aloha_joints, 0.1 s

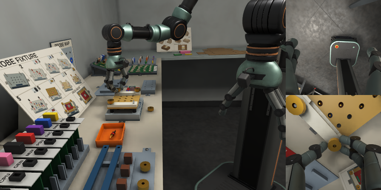R joints 22 17 73 16 -95 -14, 531 -365 82, 0 0 -100, 99 15 0, 22, tips 0 -19 144, 12 19 146, -12 20 146. L joints 13 -10 93 -10 -106 89, 484 182 114, 0 0 -100, 0 -100 0, 126, tips 0 75 145, 12 -74 147, -12 -74 147. Torso joints 880. Base. Camera 941 364 348, -56 -75 -35, -79 61 -5
[0.228, -0.166, 1.632, -0.168, -1.858, 1.560, 1.00, 0.000, 0.075, 0.145, 0.012, -0.074, 0.147, -0.012, -0.074, 0.147, 0.387, 0.292, 1.266, 0.272, -1.664, -0.241, 0.17, 0.000, -0.019, 0.144, 0.012, 0.019, 0.146, -0.012, 0.020, 0.146, 0.880, 0.000, 0.000, 0.000]

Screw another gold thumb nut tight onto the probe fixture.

[0.228, -0.166, 1.632, -0.168, -1.858, 1.560, 1.00, 0.000, 0.075, 0.145, 0.012, -0.074, 0.147, -0.012, -0.074, 0.147, 0.390, 0.294, 1.264, 0.274, -1.666, -0.739, 0.18, 0.000, -0.020, 0.144, 0.012, 0.019, 0.146, -0.012, 0.020, 0.146, 0.880, 0.000, 0.000, 0.000]
